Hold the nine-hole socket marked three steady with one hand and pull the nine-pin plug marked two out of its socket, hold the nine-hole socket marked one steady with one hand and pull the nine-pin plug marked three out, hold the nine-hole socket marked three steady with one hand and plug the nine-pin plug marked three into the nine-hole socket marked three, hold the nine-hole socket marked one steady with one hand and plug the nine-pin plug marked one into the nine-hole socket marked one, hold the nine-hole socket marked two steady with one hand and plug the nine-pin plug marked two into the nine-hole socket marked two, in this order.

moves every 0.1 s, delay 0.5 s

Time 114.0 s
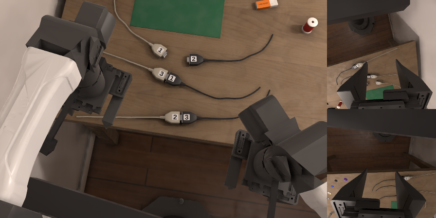C575 R538665253499600501404499528075 L460666289501600502404501529075

hold
R499501503500498501500 L503503500500498499500
R496503508501496503500 L508508501499495498500
R492507513502492506500 L513513502499491496500
R490510517502488508497 L517517504498487495497
R489512519502485508500 L520520505497484495500
R489513519503484508500 L521520505497483494500
R489514520504484509500 L521520505497483494500
R490514520504484509496 L520520505497483494496
R490514520504484508500 L520520505496483494500
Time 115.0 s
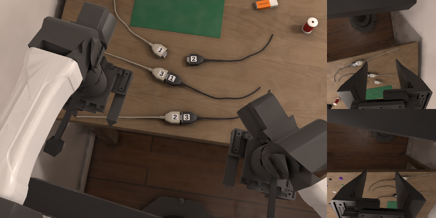C575 R537667255494600501402494521072 L463668290505600502402504521072

R490515519505484508500 L520519503496483494500
R490515520506484509500 L520519504496483494500
R490515520506484509496 L520519504495483494496
R491517519505484508500 L519518504495483494500
R492518519506484508500 L518518503495483494500
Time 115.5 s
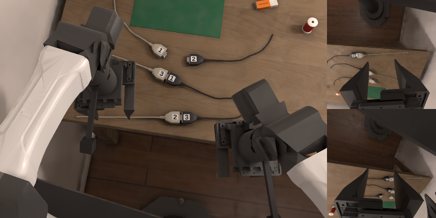C575 R532673262481598502402481494068 L471676293514599502401514492068

R492516521507485508500 L517517503494483494500
R491515522508485508496 L518517503494484494496
R491516521508484508500 L518516503493484494500
R492516522509484508500 L518516503493484494500
R492515522509485508500 L517515503493484494500
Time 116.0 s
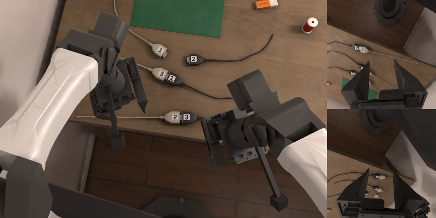C575 R528680270467595503411470467064 L480683296523597503410522463064

R492515522510485508497 L516515502493484494497
R492515521510484508500 L515515502492484494500
R492514520511484507500 L514515502492484494500
R492515520511485507500 L514514502491484494500
R492515521511486508496 L513513501491485494496
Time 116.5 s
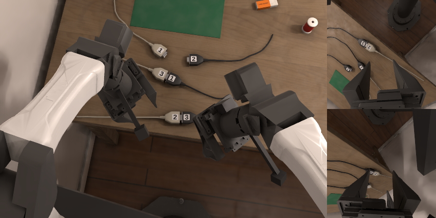C575 R524686278455589504427466441060 L488689299531595503426526438060

R493516521511485508500 L512513500491485494500
R493515520512485507500 L511514499491485494500
R492514520513486507500 L511514499490485494500
R492514521513486507496 L511514500490485494496
R493515521513486507500 L510513500490486494500
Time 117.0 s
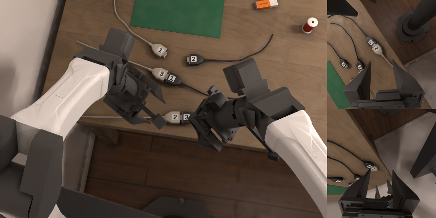C575 R521692287443582506449470420053 L494694301540592502448524418053

R494516520513486507500 L509512499489486494500
R494514520513487507500 L509512499489487495500
R494511518512488506497 L507511498490488495497
R495508515510491505500 L506510498492491496500
R496506511508494504500 L504508497494494497500
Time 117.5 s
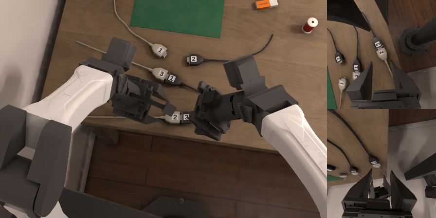C575 R517698294434575506470481406049 L498699302548588502471518406049

R497505509506496503500 L503507498496496498500
R499506505503497502500 L502506497496497499500
R500508502501498501500
hold
L502504496498500499500
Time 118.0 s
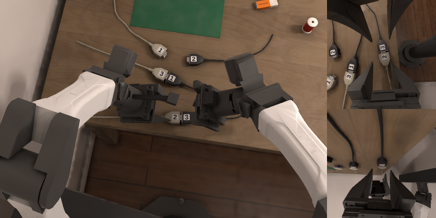C575 R515703301426567505491498400046 L501702303555584501493505400046

hold
hold
R499511498499500500500 L502506495
R496516493497500498500 L504508493
R494523489495501497500 L506511492497499500500
R491526488 L506516491498498501500
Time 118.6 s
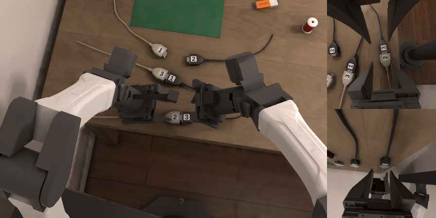C575 R514703303424565506494503400046 L502703304556583501496503400046

R491525489496501498500 L504518492
R494522493 L502517494
R497519496 L502513497
R499517497 L502511497
R500515497 L501510496
R500514497 L500509497
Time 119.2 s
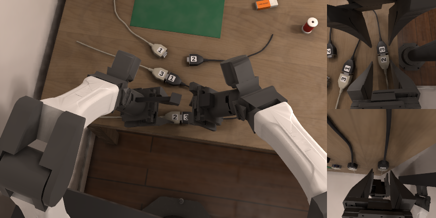C575 R512707301425566505494501400046 L503706302556583501497502400046

R500513496
R500513496498500499460 L499506498498500501460
R500514496498500498460 L499506498498500501460
R500513496498500498460 L500506497499500501460
R500513495498500499490 L500506498499500502490
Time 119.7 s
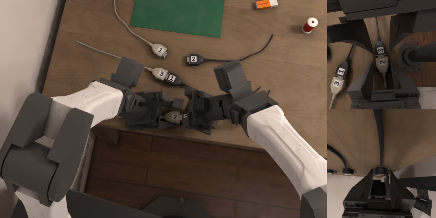C575 R510711300425566505494500400046 L505709301556583501498503400046

R500513495498500499490 L499506499499499502490
R499514494497500499490 L499506499499499502490
hold
hold
R500513495
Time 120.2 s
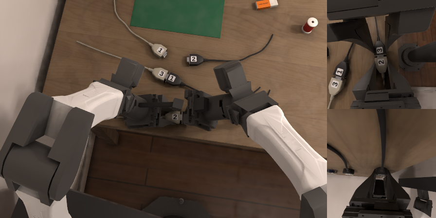C575 R510711300425566505494501400030 L504710301556583500498502400031

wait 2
R509519494496502495500 L491512498498498505500
R520527493494505492500 L482519498497496509500
R533537489491507487500 L471526496495494515500
R548546485487510481500 L458534494493491521500
R565554480484513476500 L444542492492489528500
R581562476481516471500 L430548490490487534500
R592567473479518467500 L420553486488486538500
R601571469477519463500 L413555484487485542500
R602571469 L414549486488485540500
R599570469477519464500 L418541490489486537500
R589566472479517468500 L434532492492491528500
R572562473481514472500 L459521490494498518500
R557557475484511476500 L475510490497502510500
R545552477486509479500 L486498493499504504500
R532545480488506484500 L496486496501505498500
R519538483490504488500 L503476500503506493500
R505529485493501493500 L504475505505505492500
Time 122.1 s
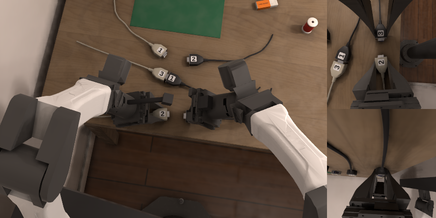C575 R515712302428569507490499401030 L494711304549587503505500400030

R493521487496498497500 L501480508505503494500
R491519488497498498500 L498486507
R490518488497498498500 L497489505
hold
R497519491496499498500
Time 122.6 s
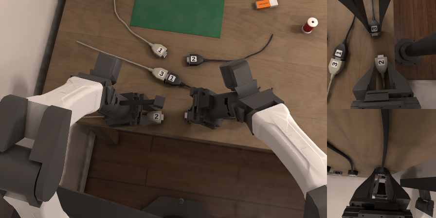C575 R514711302427568507490500401030 L492707301552585499498500400030

hold
hold
R500500500500500500500
hold
hold
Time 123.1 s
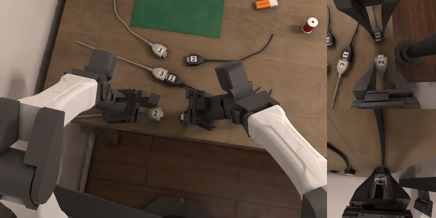C575 R510711300426567506493501400030 L491704302556583500495503400030

hold
R500501499500500500514 L499493509501501501500
L499494515500502503500
L503498525501504504500
R500501499499500500500 L506506529500505505500
R504496501499500499500 L504515525501504504500
R506489503501500499500 L503521516501504503500
R506480505503500501500 L501522503499503502500
R505473507503501501500 L500519498
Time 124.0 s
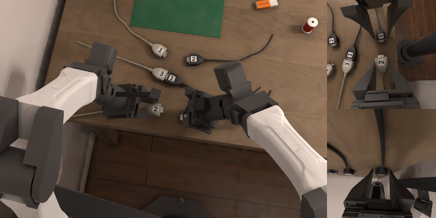C575 R510710300426567506493501400044 L491702306554584499494503400030

R499474511501505500500 L500513498500501501500
R492481518499509499500 L501511498
R489485529501512500500 L500509496
R486493532502511501500
R488504521501508501500
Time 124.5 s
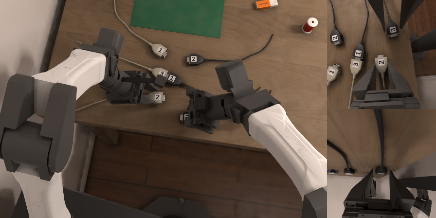C575 R512709301426567506493500400044 L493709314550586497489503401030

R492511511499505500500
R496511505498503499500
R497507504
R497504502
hold
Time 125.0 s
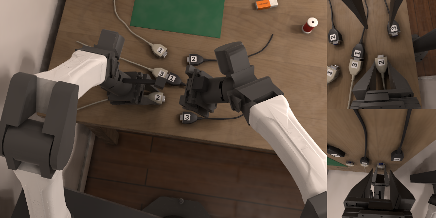C575 R509700310427566517479502402044 L493710314550586498489504401030

hold
hold
R497505502498502499500 L500507496499501501514
R497505504498503499500 L499506497
R496504507498505499500 L497496501501500501500
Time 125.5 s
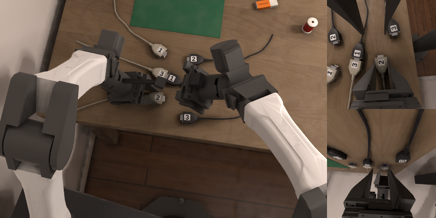C575 R507702313428566520475502403044 L493710314550586498489504401030

R495504509498506499500 L495484505502500500500
R494505512498506499500 L494474508502501499500
R494506512498506499500 L495468513503503498500
R494507511498506499500 L498474521502506498500
R495508510498505499500 L501484527501510499500
R495510510498505499500 L502496530500512499500
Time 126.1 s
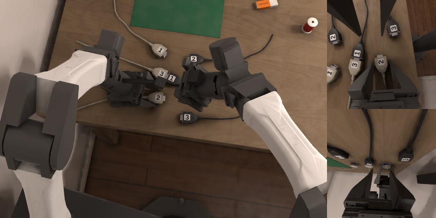C575 R506701315428566522472501404044 L492710314550586498489504401044

R495512509498505499500 L501506526498513499500
R496513506498505499500 L500512520496512499500
R497512504 L501513517497510499500
R498511503498503499500 L500510511497507499500
R498510503 L499506507498504499500
